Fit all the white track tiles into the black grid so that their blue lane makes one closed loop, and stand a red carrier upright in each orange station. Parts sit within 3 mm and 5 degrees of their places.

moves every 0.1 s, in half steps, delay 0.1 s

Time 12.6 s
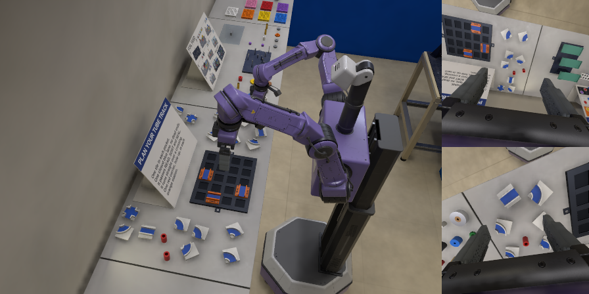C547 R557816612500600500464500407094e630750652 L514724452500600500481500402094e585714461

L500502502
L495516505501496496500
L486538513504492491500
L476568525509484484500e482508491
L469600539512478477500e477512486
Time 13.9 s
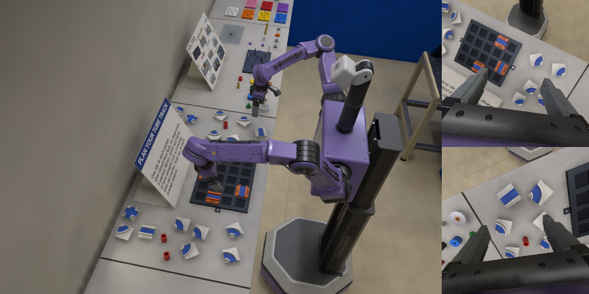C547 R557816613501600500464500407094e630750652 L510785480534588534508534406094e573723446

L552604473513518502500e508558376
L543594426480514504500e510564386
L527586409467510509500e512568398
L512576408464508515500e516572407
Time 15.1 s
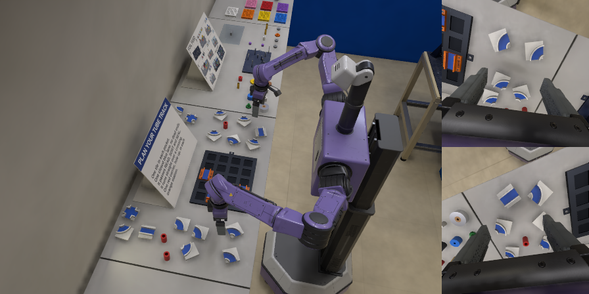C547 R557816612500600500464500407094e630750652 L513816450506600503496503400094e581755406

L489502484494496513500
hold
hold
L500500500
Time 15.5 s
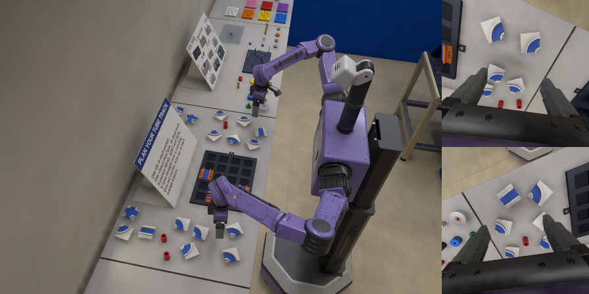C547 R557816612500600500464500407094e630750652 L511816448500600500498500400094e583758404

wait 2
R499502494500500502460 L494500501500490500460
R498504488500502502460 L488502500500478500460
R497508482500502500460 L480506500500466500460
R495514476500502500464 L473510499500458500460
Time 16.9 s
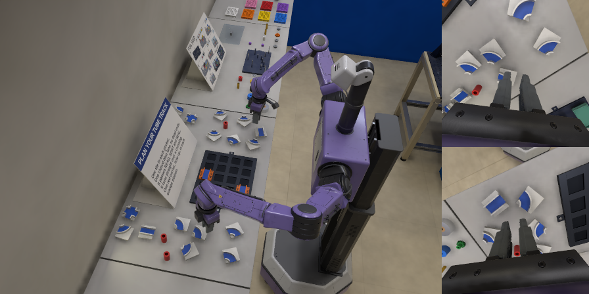C547 R555828601500600501462501407018e618747648 L498823448500600500556499417019e572751414

R494558469 L464536501500456500500
R493560467 L464538501500456500500
R494562469 L461542500500456500500
R494558471500502502500e455514487 L463542499500454502500e465512529
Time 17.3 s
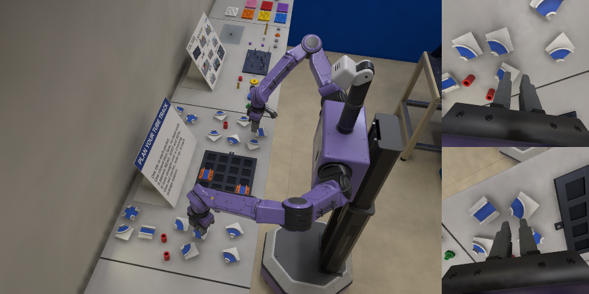C547 R554838595500600500461500408018e609747645 L492830448501600499576499435019e565751420

R495550476 L465542501500454502500e467516527
R497540482 L467540500500454502500
R498524488 L474534501500458502500
L480528500500466500500
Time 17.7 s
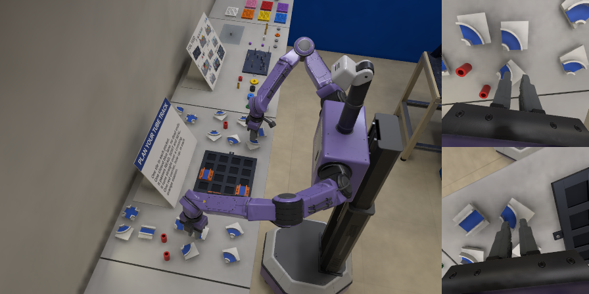C547 R553846591500600501461501408018e603749643 L486837448501600500591499459019e560753425

R500502498498500500500 L488516500500478500500
hold
hold
hold
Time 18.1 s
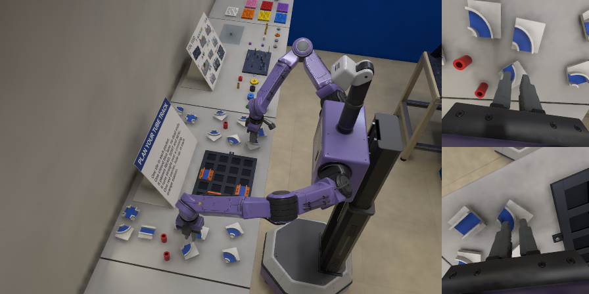C547 R553847591500600500461500408018e603749643 L484840448501600500596499471019e558754427

R502512502
R503526504500502500500
R503534504
R500532502
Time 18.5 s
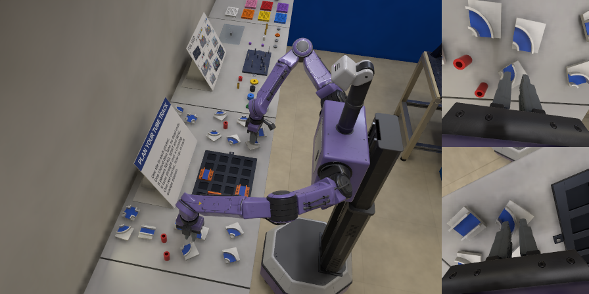C547 R553850591500600500460500408018e602750643 L484840448501600500596499471019e558754427

R500526500
R500522500
hold
hold
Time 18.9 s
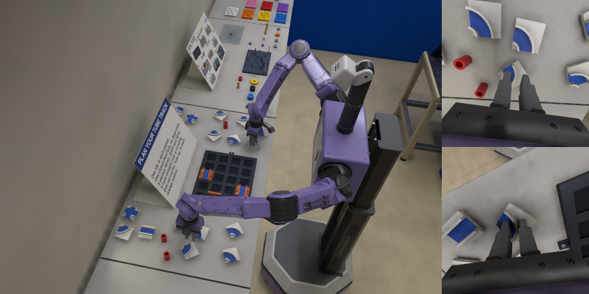C547 R553854591500600500460500408018e600752642 L484840448501600500596499471019e558754427

hold
R500500500500500500482
hold
hold
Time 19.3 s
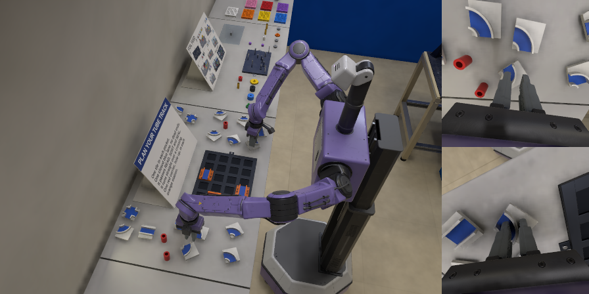C547 R553855591500600500460500408006e600752642 L484840448501600500596499471019e558754427

hold
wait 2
R502468500 L498506488
R499438496500502500500e528478507 L495516476498500502500
R485428485500508500500 L495534466
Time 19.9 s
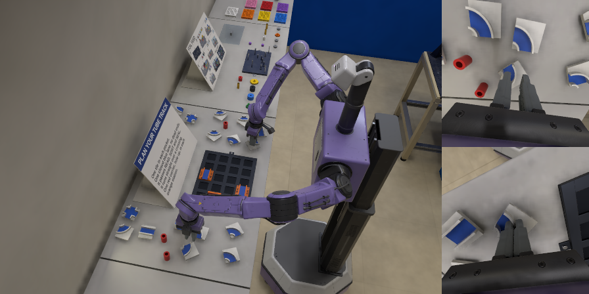C547 R553852591500600500460500408005e602750643 L483840448501600500596499471019e558754427

R469444467500518500500 L495544466
R444462446500526500500 L495536476
R426470427500532500500 L495522487
R411476412500534500500e419482412
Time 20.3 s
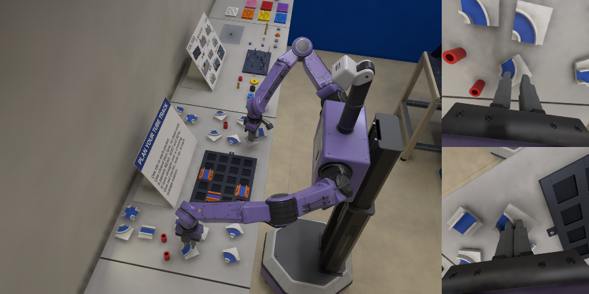C547 R547843585500600500450500413005e596745635 L483847443500600499596500471019e557757426

R406482404500536500500e416496404
R403490399498536500500e417508400
R400500397498536502500e422518395
R403512403498536502500e428528396
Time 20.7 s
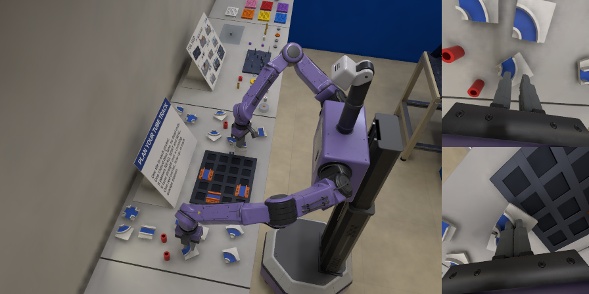C547 R531840569501600500433501426005e582745618 L483847442500600499596500471019e557757426

R411520410498534502500e437538400
R426524425498532502500e450538414
R444524442498528502500e464536432
R465518466
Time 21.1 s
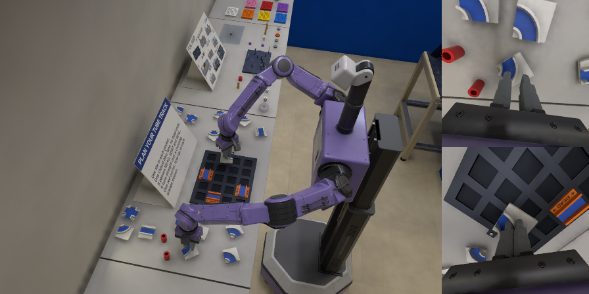C547 R516843554501600500420501440005e572751602 L482847442500600499596500471019e557757426

hold
R496502499500502502500
hold
hold
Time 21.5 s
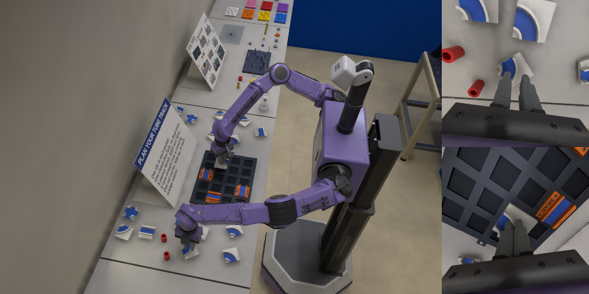C547 R513845551500600500416500445005e571753599 L482847442500600499596500471019e557758426

R500506502 L500514500500502500500
R499512504 L500526500500506500500
R499522504 L502534500
R498526502 L500532500e495520497
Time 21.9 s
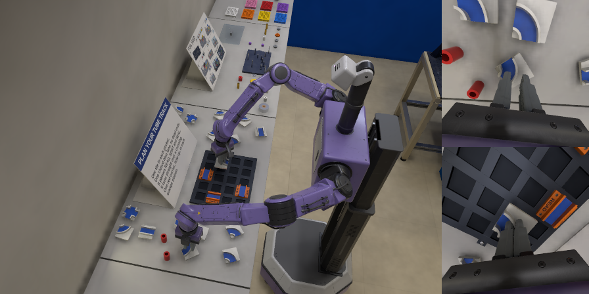C547 R513846552500600500416500445005e571753599 L483850442500600499595500469019e556759427

R500530500 L500526500
R502528500 L500522500
R502526500
R500520500
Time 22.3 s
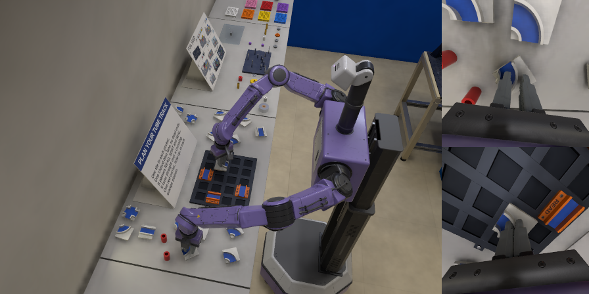C547 R513851552500600500416500445005e570756599 L482854442500600499595500468019e556762426

R500514500
hold
R500502502 L500500500502500500500
L500500500502500500481
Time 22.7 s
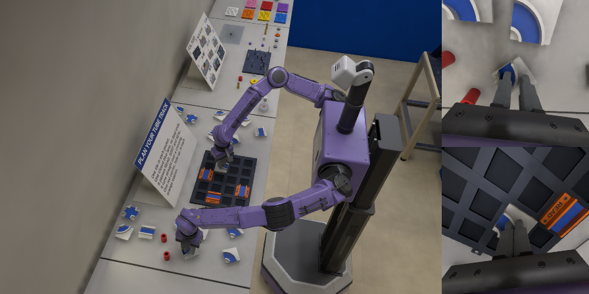C547 R513853551500600500416500445005e570757598 L483855442500600499595500468019e556762426

hold
hold
hold
hold
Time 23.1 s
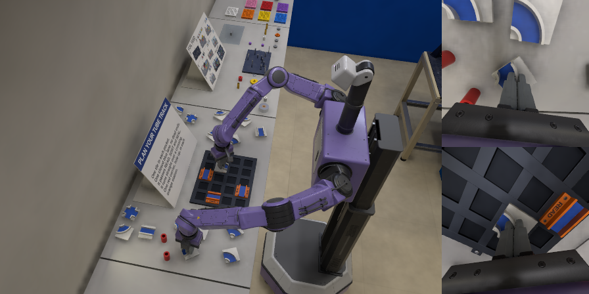C547 R513853551500600500416500445005e570757598 L482855442500600500595500468006e556762426

hold
R500500502500500500510
hold
hold
hold
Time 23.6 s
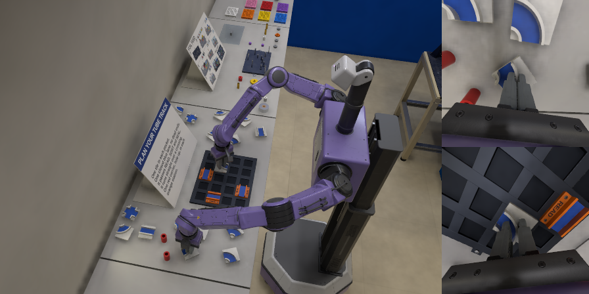C547 R513853552500600500416500445015e570757598 L482855442500600500595500468006e556762426

R500482498 L500482500
R500450500e510476508 L500450500
R499434506500494500500e514472518 L508432509500504500500
R498442523500484500500 L523436524500510500500
R496464542500474500500 L544456546498518500500
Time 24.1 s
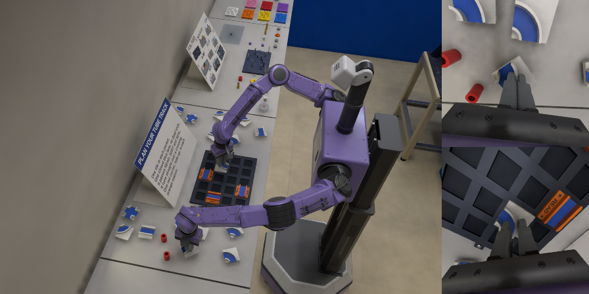C547 R513846552500600500417500444015e572753601 L483847443500600500594500467006e558757425

R490476561500464500500 L558466566498524500500
R486482576500458500500 L572472584500528498500e530466486
R486484586500454500500 L582474594500530498500e528468488
R488488592500454500500 L591480600502530498500e523470493
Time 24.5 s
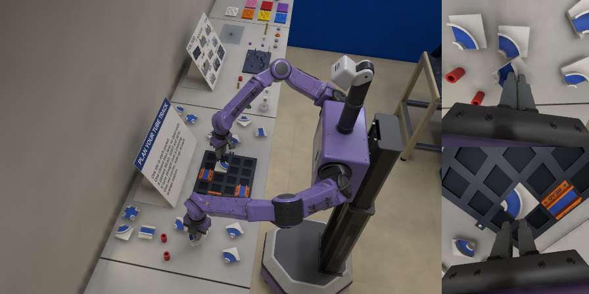C547 R511841563500600500431499427015e574753610 L493841454499600499589500454006e564751422

R486494594502456500500 L592484604500530498500e517468503
R484500595502456500500 L594492606502530498500e509472513
R484506595502456500500 L592498604500530498500e502474520
R484510595500454500500 L592506604502530500500e495476527
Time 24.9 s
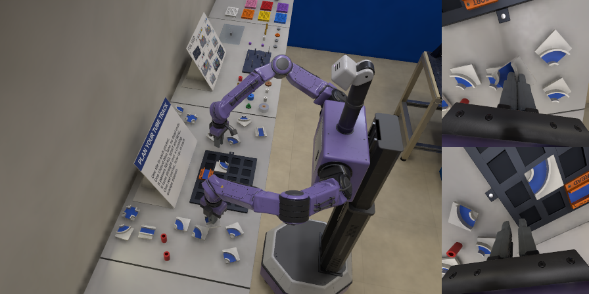C547 R509840579500600500453500412015e577757620 L509839472500600499579500439006e566746424

R484514595500454500500 L592512604502530500500e487478535
R486520593500454500500 L592518602502530500500e480482543
R485524589502456500500 L586522597500530498500e475486550
R486526576502458500500 L576526585500528498500
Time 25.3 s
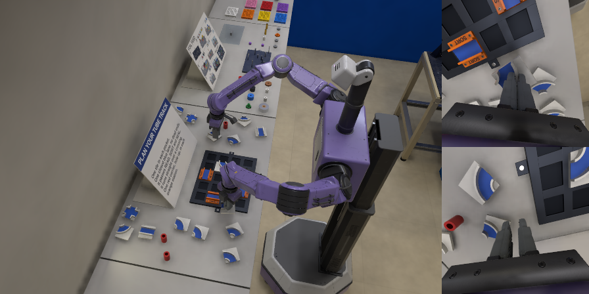C547 R506843595500600499479499402015e580762627 L524841489499600499567500426006e563742431

R490526563502462500500 L561528570502526498500
R492520542500472502500 L542522547502520500500
R496512521500484502500 L523514526502512500500
R499504506
